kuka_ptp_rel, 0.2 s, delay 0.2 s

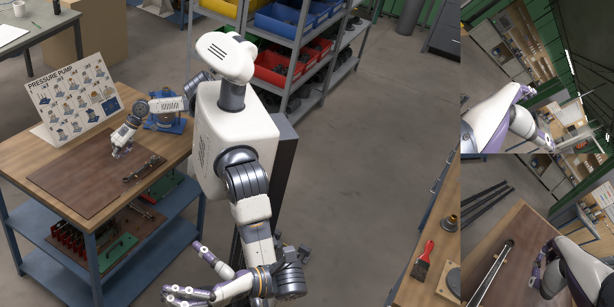R joints -41 41 30 106 76 -53 -56, 318 -477 86, 5 -9 -99, 84 54 0, 5, tips 18 32 106, 19 60 108, 6 45 63, -10 42 56, -22 41 51. L joints -9 29 88 133 98 -75 77, 292 477 592, 74 -65 16, -66 -75 3, 96, tips 15 12 123, 21 -106 124, 4 -106 125, -13 -107 122, -28 -104 102. Torso joints 902. Base. Camera 437 986 1324, -29 -72 -63, -95 29 11

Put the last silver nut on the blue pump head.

R: PTP_REL {A1 -3.17, A2 -5.29, A3 7.38, A4 5.05, A5 -6.42, A6 -1.59, A7 9.96}
R: GRIP(0.0)
L: PTP_REL {A1 0.00, A2 0.10, A3 -0.10, A4 0.11, A5 -0.12, A6 0.08, A7 0.18}
